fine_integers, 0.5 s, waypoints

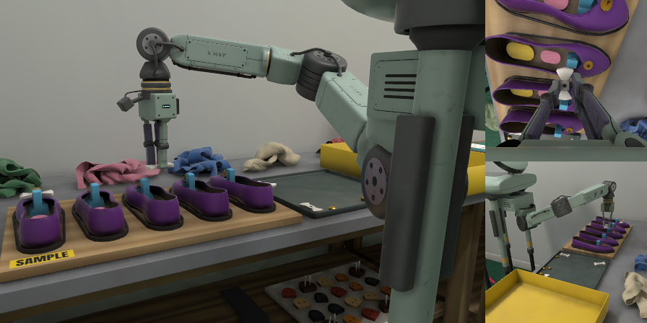R 699 234 953, -1 -1 -100, 98 18 -1, 20. Base. Camera -140 474 1131, 86 -46 -21, -47 -88 1
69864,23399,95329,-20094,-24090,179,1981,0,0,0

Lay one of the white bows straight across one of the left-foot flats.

73932,33306,95124,-22056,-22393,60,1656,-5,4,0
